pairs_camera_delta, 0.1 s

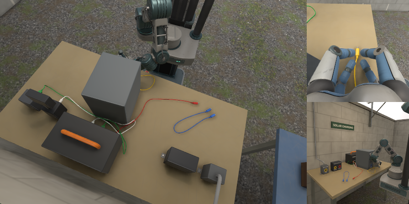R -238 -216 1040, -82 -3 58, 57 -22 79, 26, tips 0 -22 157, 22 0 158, 0 22 158, -22 0 157. Base. Camera 922, 9 -42 -90

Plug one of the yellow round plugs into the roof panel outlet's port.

position x=-17 y=+0 z=+11 rotation rx=-0.6 ry=+0.3 rz=+0.9 grip=+1 thumb thumb_x=+0 thumb_y=+0 thumb_z=+0 index index_x=+0 index_y=+0 index_z=+0 middle middle_x=+0 middle_y=+0 middle_z=+0 ring ring_x=-1 ring_y=+0 ring_z=+0 | base forward=+0 left=+0 turn_left=+0.0
